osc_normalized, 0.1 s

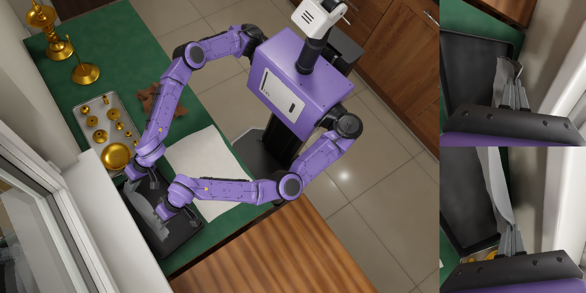R 739 -95 171, 52 0 -86, 86 0 52, 3. L 739 72 170, 51 0 -86, 86 0 51, 3. Base. Camera 797 327 1335, -31 -27 -91, -76 65 7

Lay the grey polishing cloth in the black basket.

[0.034, 0.001, -0.060, -0.002, -0.015, 0.000, 1.00, 0.031, 0.003, -0.058, -0.002, -0.007, 0.000, 1.00, 0.000, 0.000, 0.000]
